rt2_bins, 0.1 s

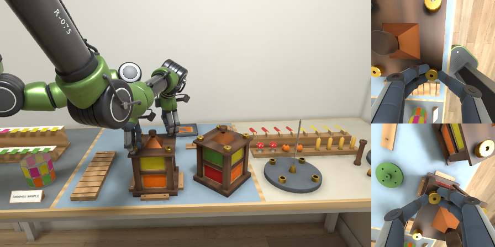R 588 -14 193, -2 -5 -100, -40 -91 5, 15, tips 0 -16 144, 12 16 146, -12 16 146. L 421 -4 193, 4 3 -100, -81 -58 -5, 15, tips 0 16 144, 12 -16 146, -12 -17 146. Base. Camera -33 -633 624, 69 60 -42, 64 -77 -4

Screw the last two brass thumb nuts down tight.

0 128 128 128 129 128 150 252 128 123 130 128 132 129 128 132 129 128 128 128 128 129 150 252 128 133 130 128 124 130 128 124 129 128 128 128
